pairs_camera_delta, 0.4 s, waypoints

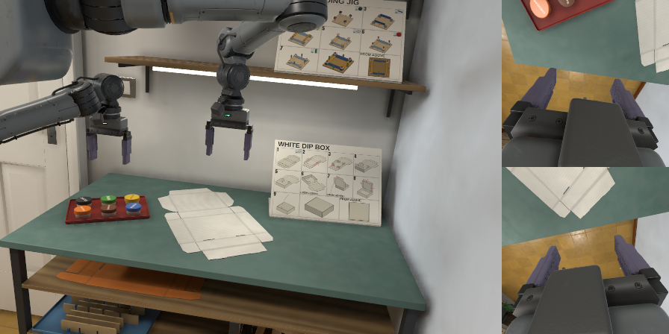R -63 -40 1064, -8 95 30, 98 13 -13, 94. L -419 -28 1148, -8 95 30, 98 13 -13, 94. Base. Camera 603, 8 -95 -30

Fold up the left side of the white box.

R: position x=+2 y=-1 z=-1 | L: position x=+2 y=+0 z=+0 | base forward=+23 left=-95 turn_left=-5.0
